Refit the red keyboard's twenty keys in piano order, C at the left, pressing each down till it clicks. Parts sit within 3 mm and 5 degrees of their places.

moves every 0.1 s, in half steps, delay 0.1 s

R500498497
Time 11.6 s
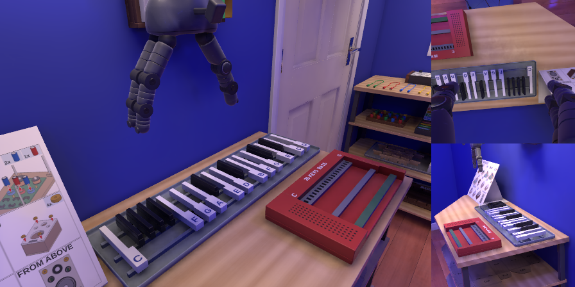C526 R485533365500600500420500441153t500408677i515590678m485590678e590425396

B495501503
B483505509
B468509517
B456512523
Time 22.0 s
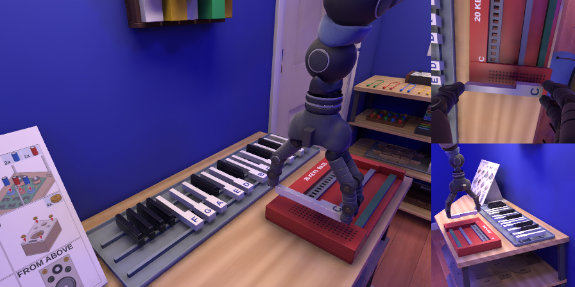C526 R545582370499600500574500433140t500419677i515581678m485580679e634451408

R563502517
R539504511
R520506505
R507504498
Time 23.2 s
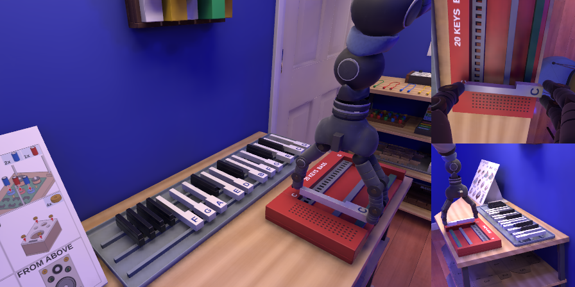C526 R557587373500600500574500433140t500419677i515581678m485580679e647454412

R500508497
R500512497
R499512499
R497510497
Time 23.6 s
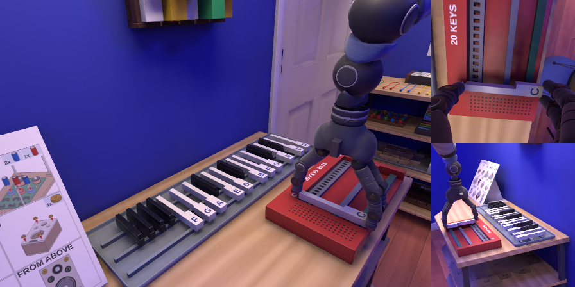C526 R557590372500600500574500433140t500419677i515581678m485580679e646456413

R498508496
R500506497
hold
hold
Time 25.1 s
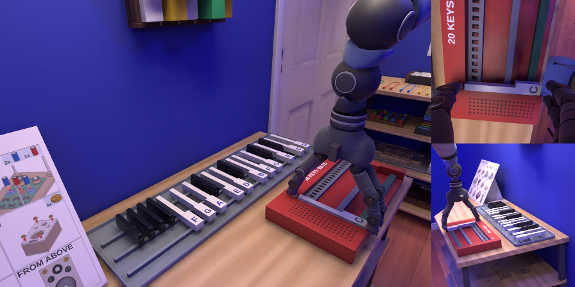C526 R557592373500600500574500433153t500410677i515587678m485587679e645458413

R500488497e504492498
R500472497t500501500m500501500e510484495
R488468513500502500500e507486495
R467478540500506500500e496498499
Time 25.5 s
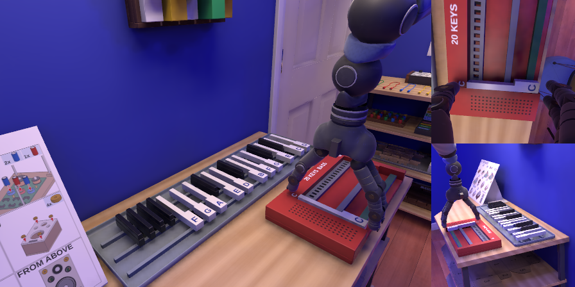C526 R556589373500600500574500433153t500410676i515587678m485587678e646456413

R448492564e482506500
R443502572e473514500
R453508558e477516501
R472516534
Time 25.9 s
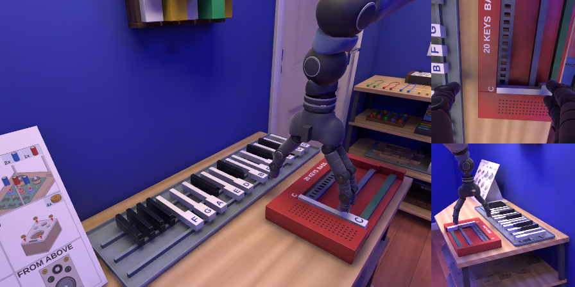C526 R546588386500600499572499431153t500411677i515587678m485588678e642456412

R489518512503502503500
R497516503504502504500
R499510499504500504500
R500508497504500504500
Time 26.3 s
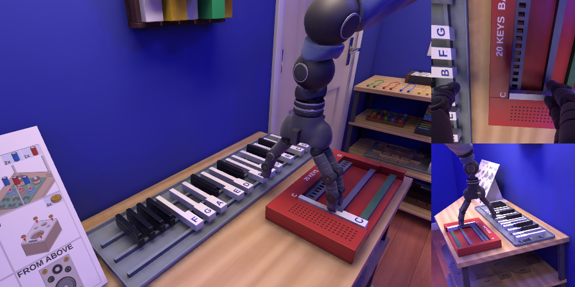C526 R544591390499600500572501430153t500411677i515587678m485589678e640458413

R500510497
Rm500497501
hold
hold
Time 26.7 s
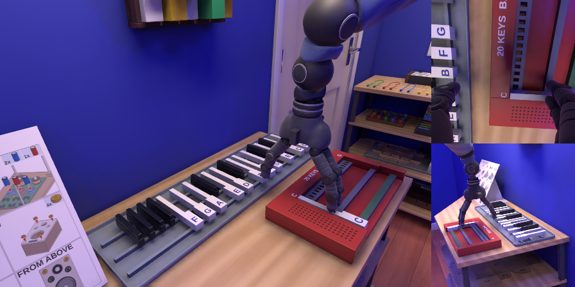C526 R543592390499600500572500430153t500411677i515587678m485590677e640459413

R503506494507500504500m500495502
hold
Rm500494502
R503496497504500504500t500497500i500503500m500497503
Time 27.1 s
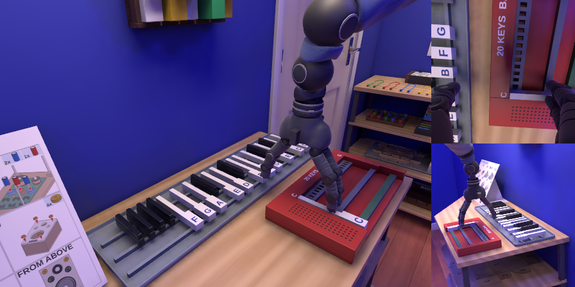C526 R543592390499600500572500430153t500411676i515587678m485590677e640459413

R503478497501500501500m500498503
R490468502501500499500t500498500
R468474512m500501500
R443486521m500502499e456496490
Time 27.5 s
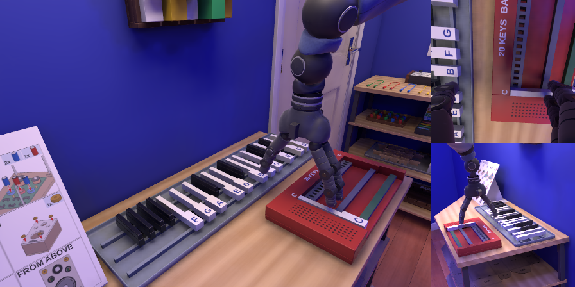C526 R542588391500600500572500430153t500408676i515590678m485588680e640457412

R424492531e440502486
R415494534e434508484
R413498537e430514482
R417504541501498501500e430518482
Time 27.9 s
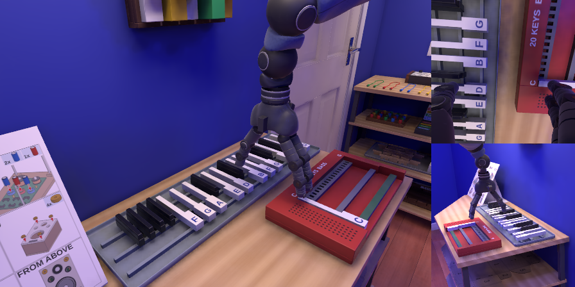C526 R526587398501600500572499430153t500408676i515590678m485590679e628457409

R420510547e431524484
R430516547e440528486
R444518544
R461514535
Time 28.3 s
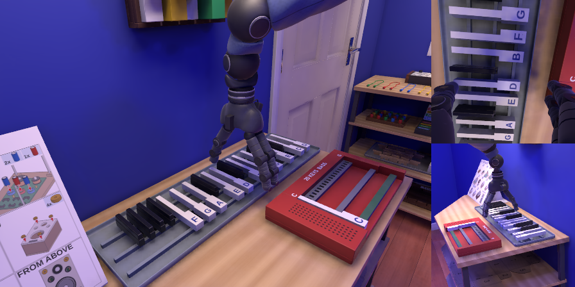C526 R510590408501600499572499431153t500408676i515590678m485590678e613461405

R474510523
R486506512
hold
hold
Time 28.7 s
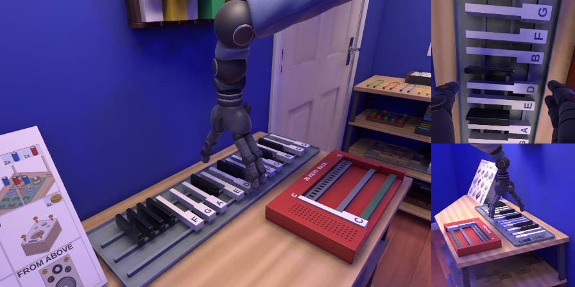C526 R505592413500600500572500431153t500408676i515590678m485590678e607464403

hold
hold
R498512496t500505500i500496500m500496499
R498526496t500513500i500488500m500488499
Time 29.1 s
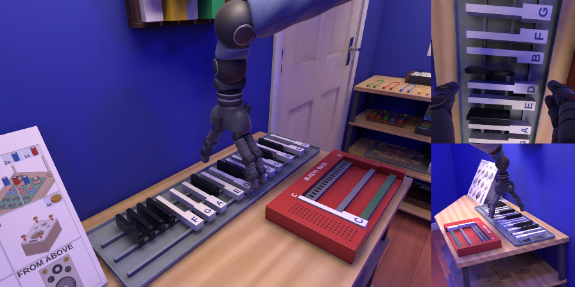C526 R505592413500600500572500431153t500408676i515590678m485590679e607464403

R498522496t500512500i500488500
Rt500501500i500499500m500501500
Rt500502502i500500501m500499502
R501498496t500507503i500496502m500495503
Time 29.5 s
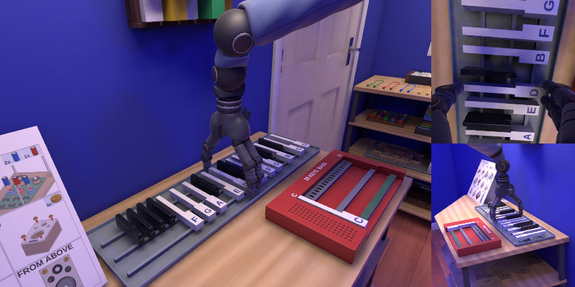C526 R504596413500600500572500431144t500416677i515582678m485583678e606467404

R500498497t500512502i500491502m500490502
R500494497
R500486497
R503474494
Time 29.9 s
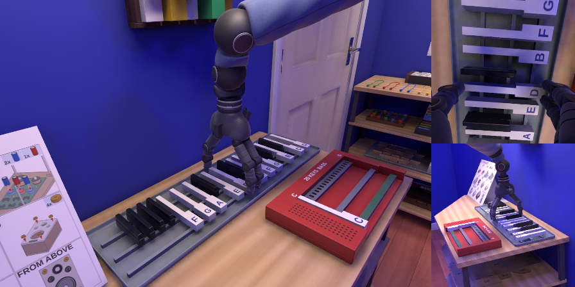C526 R504596412500600500572500431139t500419677i515580679m485581679e606467404

R516468482
R532466467
R554464452e546470509
R568462443e557468511
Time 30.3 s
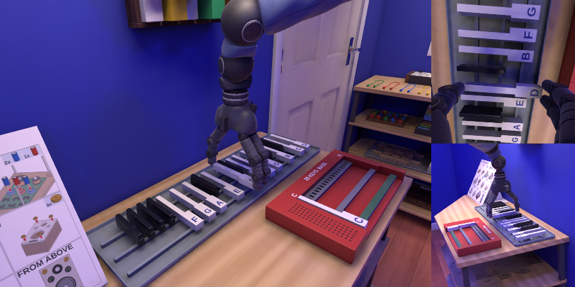C526 R509590408500600501572501431139t500419677i515580679m485581679e611463405

R578470441e566476516
R583482443e568486521
R588492447e568492521
R591498450e569496519
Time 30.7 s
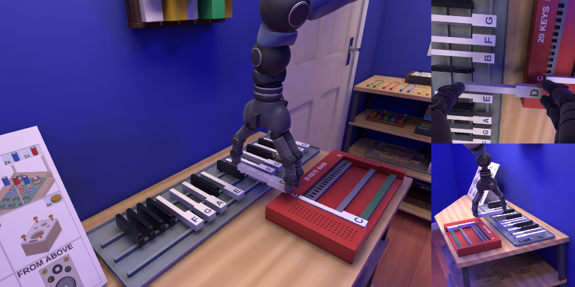C526 R526585396499600501572501431139t500419677i515580679m485581679e625456408

R592498449e570498518
R589496449e569498516
R591496447e567500515
R588498450e566500514
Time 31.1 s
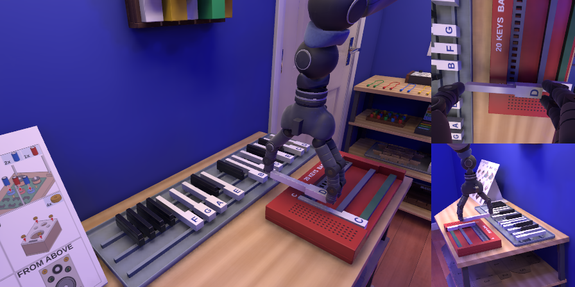C526 R545585386499600501572501431139t500419677i515580679m485581679e640454411

R574502459e553502510
R558506466
R534506477
R518506486
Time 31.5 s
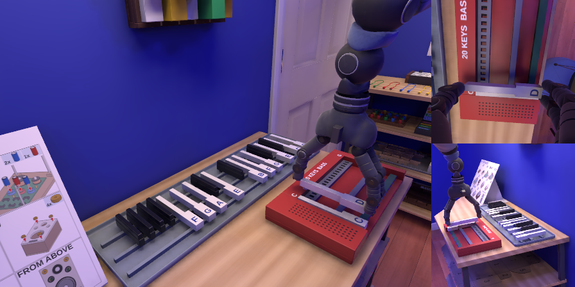C526 R560586378499600501572501431139t500419677i515580679m485581679e652454413

R505504494
R503500497499500499500
hold
hold
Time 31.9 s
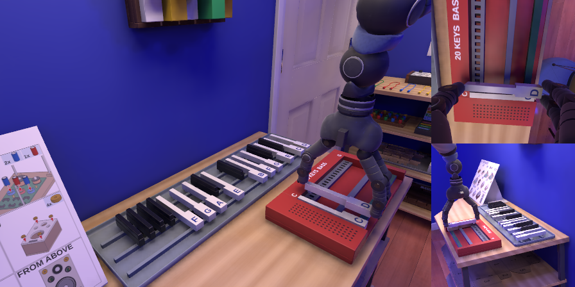C526 R561587377500600500572500431139t500419677i515580679m485581679e653455413

R501502499
R503506500
R501512499
R500514497
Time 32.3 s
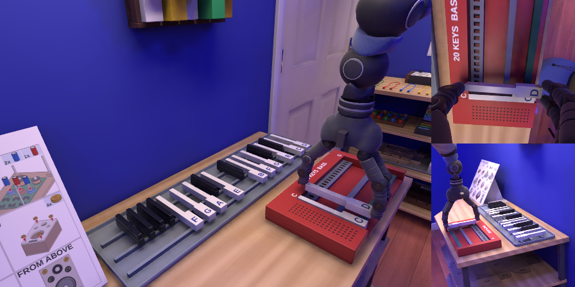C526 R562588378500600500572500431139t500419677i515580679m485581679e653456414

R500514497
R497510497
R497508497
R500506497
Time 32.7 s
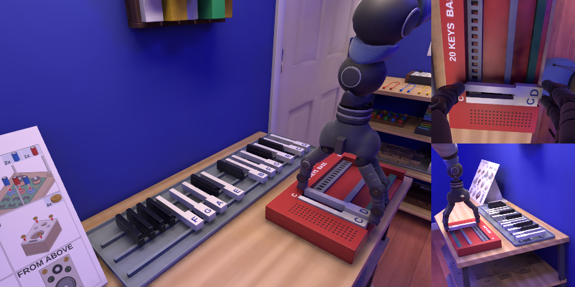C526 R561591378500600500572500431139t500419677i515580679m485581679e652458414

hold
Rt500511502m500491502
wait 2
Rt500505501i500497500m500496501
Rt500499500i500499500m500500501
